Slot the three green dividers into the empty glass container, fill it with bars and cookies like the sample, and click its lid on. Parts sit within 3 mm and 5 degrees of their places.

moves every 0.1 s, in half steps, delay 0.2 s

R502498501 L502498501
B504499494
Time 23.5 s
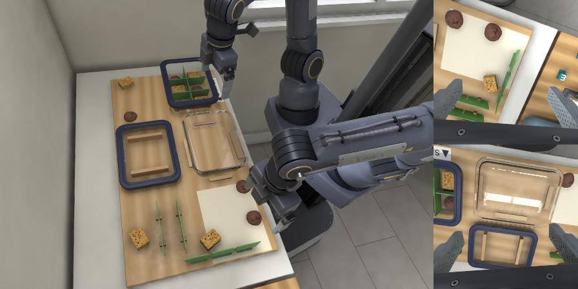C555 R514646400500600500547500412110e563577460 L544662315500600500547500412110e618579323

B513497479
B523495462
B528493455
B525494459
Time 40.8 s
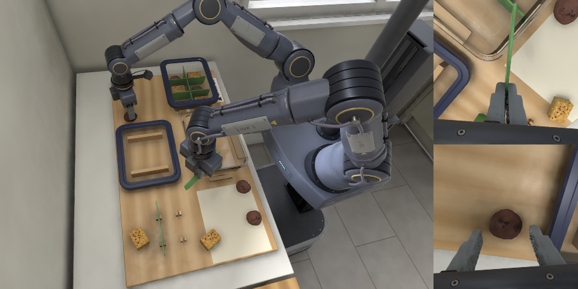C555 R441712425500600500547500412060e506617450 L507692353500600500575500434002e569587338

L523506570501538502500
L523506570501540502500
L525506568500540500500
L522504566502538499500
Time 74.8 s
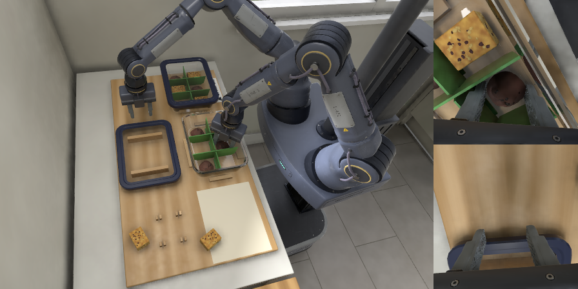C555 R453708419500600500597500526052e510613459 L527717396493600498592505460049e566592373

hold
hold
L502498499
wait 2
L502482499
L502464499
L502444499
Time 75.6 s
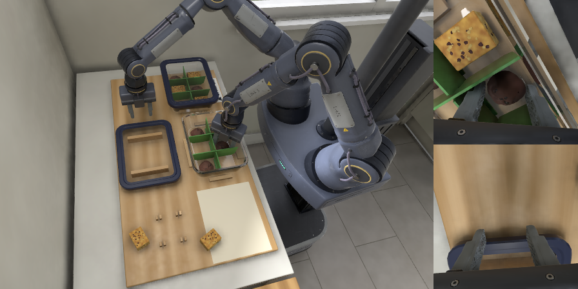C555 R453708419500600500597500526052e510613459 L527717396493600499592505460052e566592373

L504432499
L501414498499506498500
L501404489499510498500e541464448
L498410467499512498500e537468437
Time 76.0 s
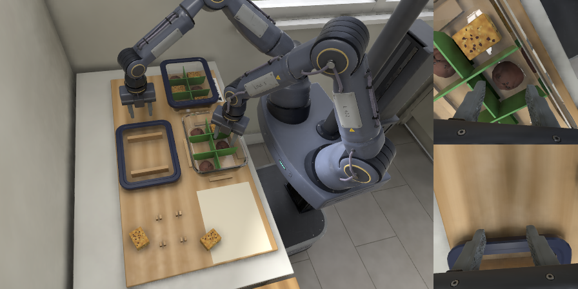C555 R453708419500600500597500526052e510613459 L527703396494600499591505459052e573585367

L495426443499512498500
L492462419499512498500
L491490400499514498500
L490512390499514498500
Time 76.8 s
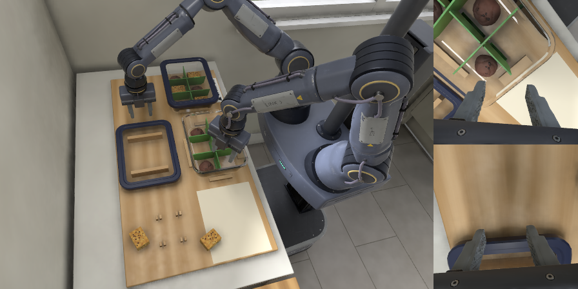C555 R453708419500600500597500526052e510613459 L524691366496600499583503444052e580580345

L491524392499514498500
L491524392499514498500
L491526394499512498500
L489526393499512498500
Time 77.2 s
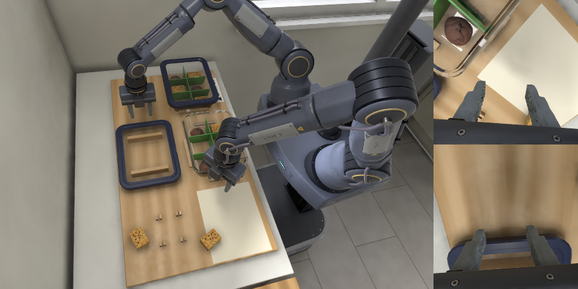C555 R453708419500600500597500526052e510613459 L521697342498600500576502435052e578583331

L490528397499514498500
L491532400499514498500
L493534412499512498500
L494536437500508500500
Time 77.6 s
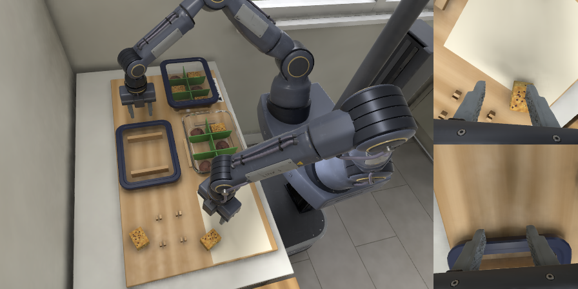C555 R453708419500600500597500526052e510613459 L519702323499600500571501429052e576587323

L497532463498506501500
L501518489
L501506498
L501500502500500500500
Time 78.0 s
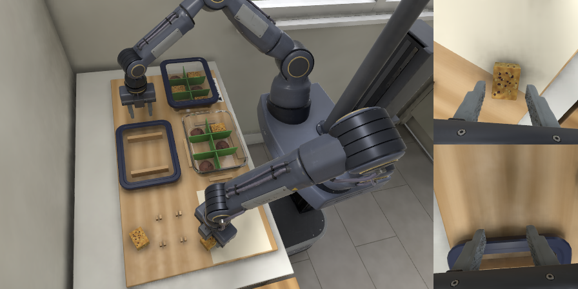C555 R453708419500600500597500526052e510613459 L518709312500600500567500425052e572593317

hold
hold
L502510499
L502520499
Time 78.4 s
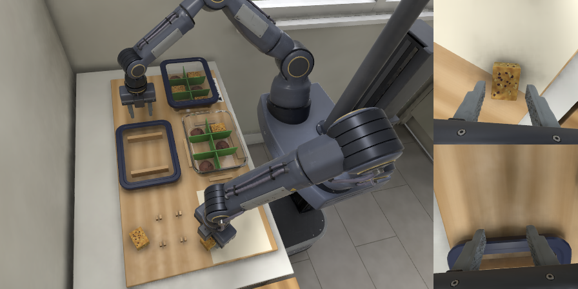C555 R453708419500600500597500526052e510613459 L518710312500600500566500425052e571593317

L502526499
L501524502
L502516501
hold
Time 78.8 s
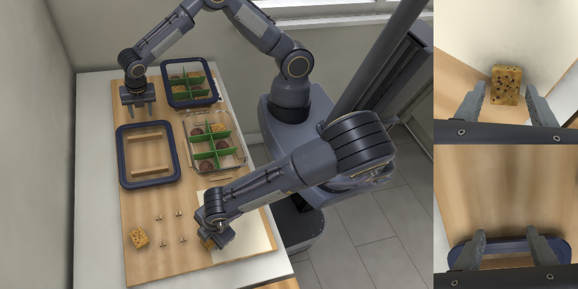C555 R453708419500600500597500526052e510613459 L518714312500600500566500425052e569595316

hold
L502498499500500500482
hold
hold
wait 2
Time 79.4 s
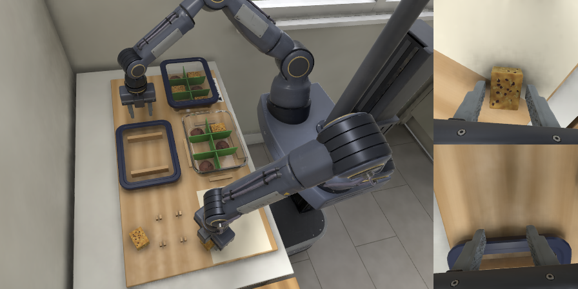C555 R453708419500600500597500526052e510613459 L518715312500600500566500425052e568596316

hold
L502496501
L503482503500502500500
L503464510501504502500
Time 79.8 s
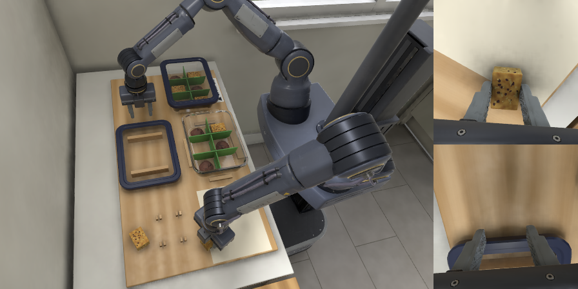C555 R453708419500600500597500526052e510613459 L518715312500600500566500425035e568596316

L508450535501510502500
L516446566500516500500
L521450592500520500500
L523460604500520500500
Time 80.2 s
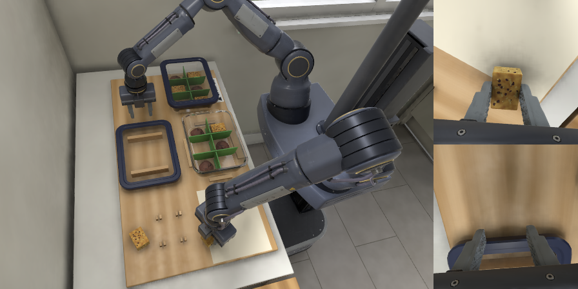C555 R453708419500600500597500526052e510613459 L518709314500600500564500423035e572592317

L526470607500520500500e514478533
L526474609499522498500
L526474607502522499500
L524474608502520499500
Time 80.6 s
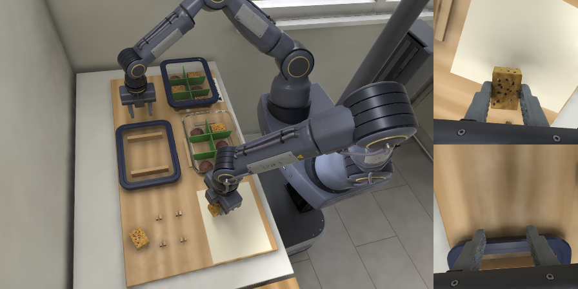C555 R453708419500600500597500526052e510613459 L522701334499600500553500415035e577586325

L526476607500520500500
L526476609500520500500
L525482605500520500500
L523490598502518499500
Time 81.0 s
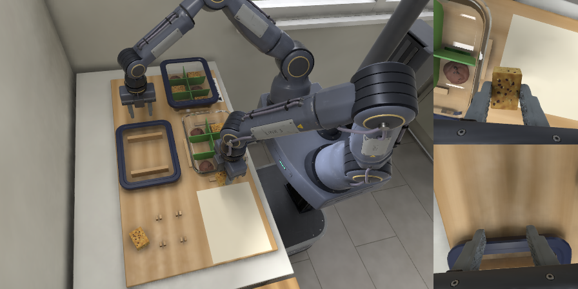C555 R453708419500600500597500526052e510613459 L528695359500600499538500407035e579582335

L517504572502514499500
L511516543502510499500
L506514519
hold
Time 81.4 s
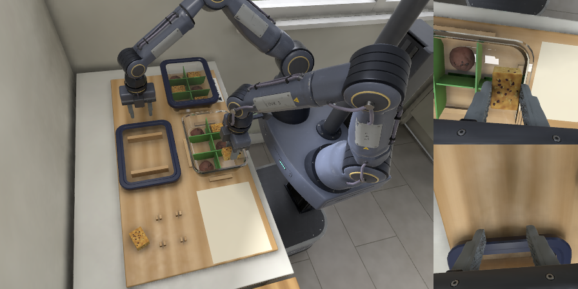C555 R453708419500600500597500526052e510613459 L532695377500600500527500404035e576582342

hold
hold
hold
hold
L503514497
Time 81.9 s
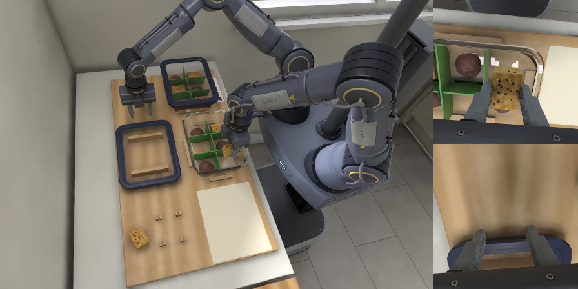C555 R453708419500600500597500526052e510613459 L532696378500600500525500403035e575582343

L503530495
L503546497498500501500
L502552499
L504556499
L503552497
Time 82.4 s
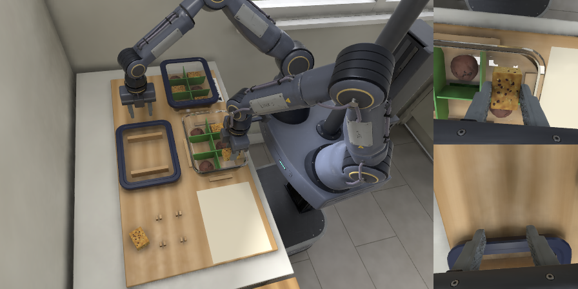C555 R453708419500600500597500526052e510613459 L532703378500600500525500403035e570585346

L504540499
L502528499500500500506
L502514499
hold
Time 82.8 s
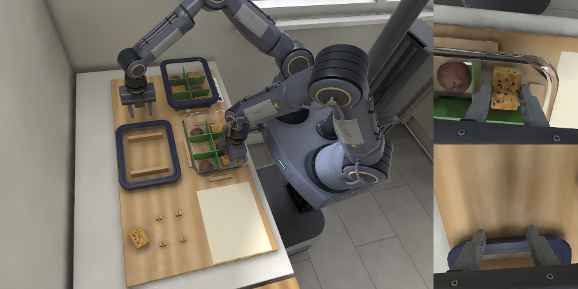C555 R453708419500600500597500526052e510613459 L532713378500600500525500403035e565589349

hold
hold
hold
L502482499
L502460499501502502500
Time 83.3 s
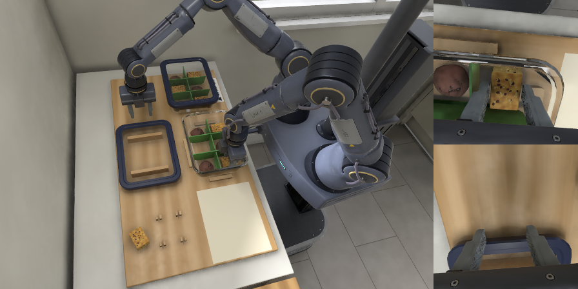C555 R453708419500600500597500526052e510613459 L532714378500600500526499403041e564589350

L499434496501508502500
L493422490500516500500
L472422471500526500500
L454434451500534500509
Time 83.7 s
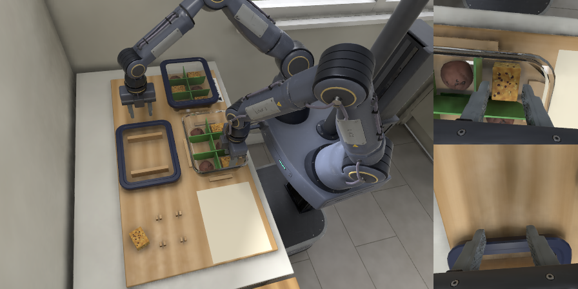C555 R453708419500600500597500526052e510613459 L532705377499600500522500402041e571584344

L435462430500538500500
L426490420499538498500
L422510415499538498500
L421514419500538500500
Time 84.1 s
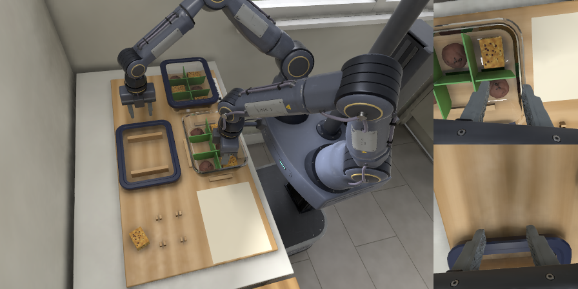C555 R453708419500600500597500526052e510613459 L523694369499600500502500400042e574584336

L423516419501538502500
L423514419499538502500
L423514417499538502500
L421514417500538500500
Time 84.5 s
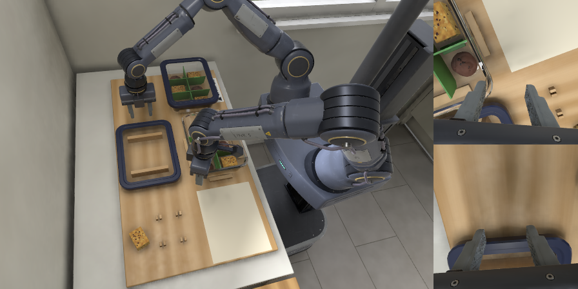C555 R453708419500600500597500526052e510613459 L505697350500600500472500404050e564595325

L421516417500538500500
L421516419499538502500
L423516419499538502500
L424516420501538502500
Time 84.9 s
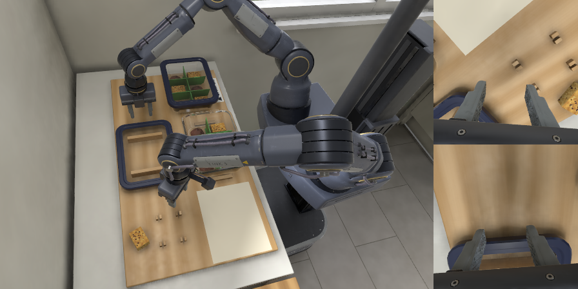C555 R453708419500600500597500526052e510612459 L488700333501600500447501415050e556607318

L425520422500536500500
L431526429498534501500
L449532448499528502500
L472530471499520502500
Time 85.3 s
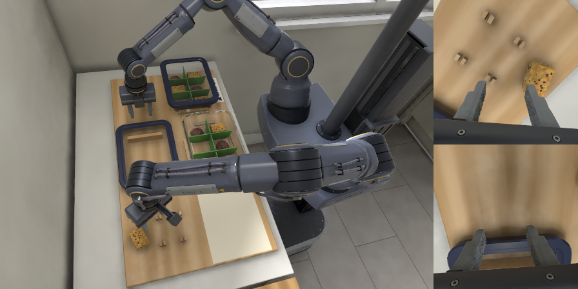C555 R453708419500600500597500526052e510612459 L474704318501600501429501429050e549620316

L490518486
hold
hold
hold
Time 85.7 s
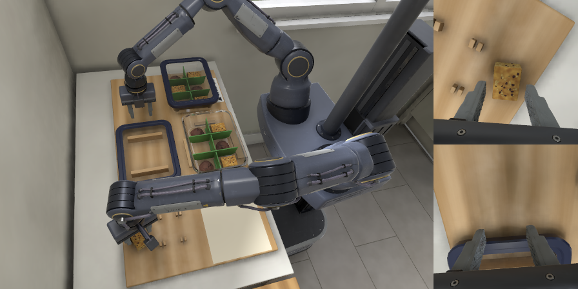C555 R453708419500600500597500526052e510612459 L467710311500600500420500440050e543632317

hold
L502508501
L502520501
L502528499500502500500
L502526499
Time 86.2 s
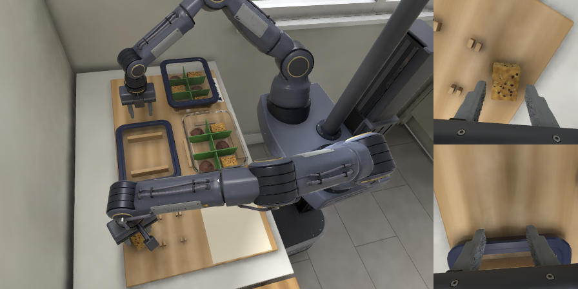C555 R453708419500600500597500526052e510612459 L467711311500600500420500440050e543633317

hold
L502504501
hold
L502498501501500502483
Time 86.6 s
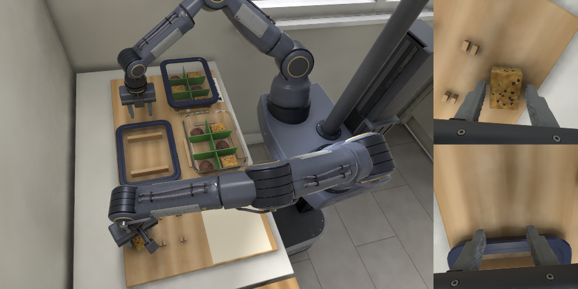C555 R453708419500600500597500526052e510612459 L467715311500600500419500441050e542635317

hold
hold
hold
hold
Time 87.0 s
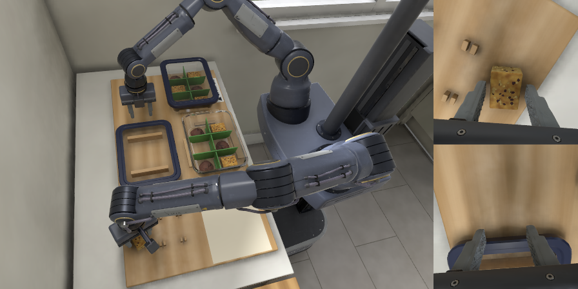C555 R453708419500600500597500526052e510612459 L467715311499600500419499441038e543634317

hold
L504490501500498500500
L505474503500494500500
L512458519500484500500
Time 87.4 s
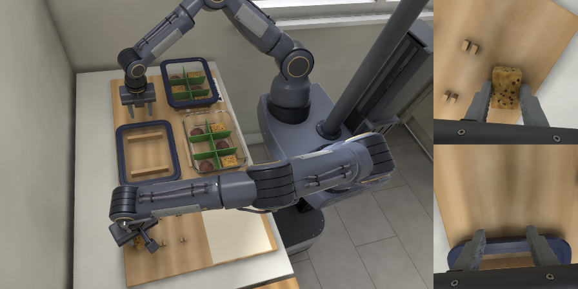C555 R453708419500600500597500526052e510612459 L467715311499600500419499441035e543634317

L526448546500474500500e519446501
L540450571500466500500
L549460588500462500500
L552472595502460499500
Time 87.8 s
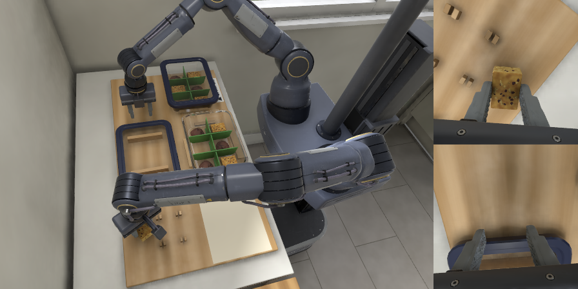C555 R453708419500600500597500526052e510612459 L471706319499600500430499428035e547623317

L553478595502460499500
L554480597502460499500
L555480598500462500500
L555480598500460500500
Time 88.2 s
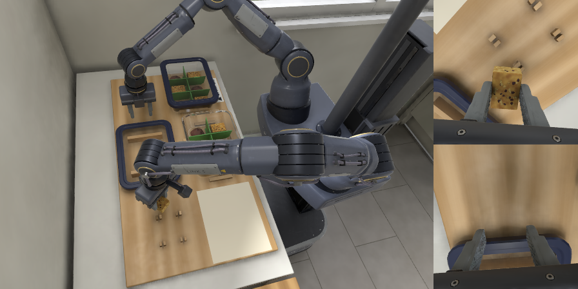C555 R453708419500600500597500526052e510613459 L481701339499600500453500412035e552610323

L555478598502460499500
L554478597502460499500
L554480597501460498500
L554482597500460500500
